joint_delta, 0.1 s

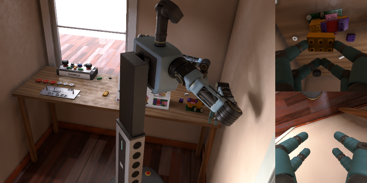R joints 26 70 -50 132 61 -86 21, 331 -250 1002, 0 0 -100, 82 58 0, 47, tips 18 -31 131, 19 31 131, -19 31 131, -19 -31 131. L joints 57 23 -72 80 51 -89 4, 527 117 975, 10 10 -99, -67 74 1, 41, tips 18 28 131, 19 -29 131, -19 -6 125, -19 6 125. Torso joints 864. Base. Camera -682 -1130 1904, 41 76 -50, 89 -45 5

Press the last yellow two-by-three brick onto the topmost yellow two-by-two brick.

R500500500500500500500499i500500500r500500500 L468457494411464548559485t500478494i504534487m500508496r500492496 B500500500
